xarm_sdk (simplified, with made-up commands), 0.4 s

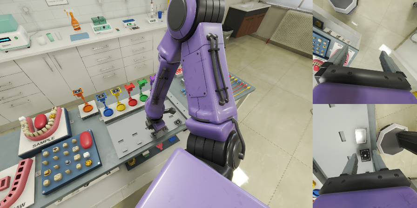R 312 -342 38, -1 -4 -100, -94 35 -1, 45. L 379 448 343, 0 0 -100, 0 100 0, 94. Base. Head -53 48. Camera 97 -62 650, 40 -53 -75, -80 -61 0
right.set_servo_cartesian([311.9, -341.7, 37.6, -179.7, -2.1, -110.2])
right.set_gripper_position(411)
left.set_servo_cartesian([379.2, 447.8, 342.8, 180.0, 0.0, 180.0])
left.set_gripper_position(850)
base.move(0.0, 0.0, 0.0)
head.move(-52.7, 48.4)

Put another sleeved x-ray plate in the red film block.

right.set_servo_cartesian([312.5, -341.6, 20.7, -179.9, -1.1, -109.7])
left.set_servo_cartesian([379.7, 447.7, 342.6, 180.0, 0.0, 180.0])
